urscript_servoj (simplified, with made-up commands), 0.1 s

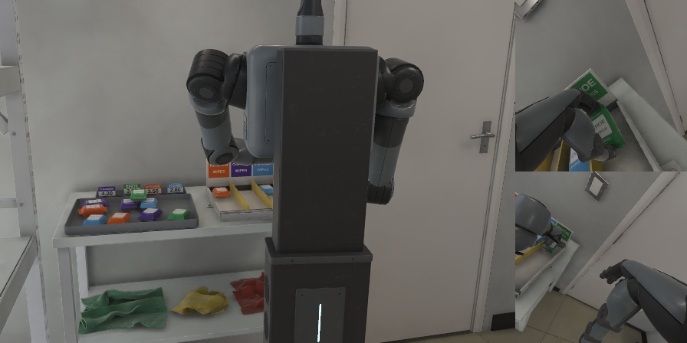R joints 9 -3 14 143 3 -115 -10, 424 -315 252, 0 0 -100, 100 0 0, 96, tips 17 -13 122, 29 106 123, 6 107 125, -18 107 121. L joints 45 5 -61 67 -2 -74 82, 633 -67 55, 11 2 -99, -97 -19 -12, 56, tips 17 -10 124, 27 -83 125, 6 -83 125, -13 -41 65. Torso joints 758. Base. Camera -1057 233 511, 97 -11 -24, -10 -99 2
right: servoj([0.1549, -0.0489, 0.2429, 2.5014, 0.0540, -2.0007, -0.1755])
right: rq_move(0)
right: set_thumb([0.017, -0.013, 0.122])
right: set_index([0.029, 0.106, 0.123])
right: set_middle([0.006, 0.107, 0.125])
right: set_ring([-0.018, 0.107, 0.121])
left: servoj([0.7792, 0.0942, -1.0725, 1.1697, -0.0311, -1.2893, 1.4348])
left: rq_move(105)
left: set_thumb([0.017, -0.010, 0.124])
left: set_index([0.027, -0.083, 0.125])
left: set_middle([0.006, -0.083, 0.125])
left: set_ring([-0.013, -0.041, 0.065])
set_torso([0.758])
set_base([0.000, 0.000, 0.0000])

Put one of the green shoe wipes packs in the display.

right: servoj([0.1541, -0.0492, 0.2432, 2.5032, 0.0544, -2.0014, -0.1758])
left: servoj([0.7790, 0.0794, -1.0840, 1.1106, -0.0389, -1.2414, 1.4519])
left: rq_move(113)
left: set_thumb([0.017, -0.012, 0.124])
left: set_index([0.027, -0.082, 0.125])
left: set_middle([0.006, -0.081, 0.125])
set_base([0.000, 0.000, -0.0001])
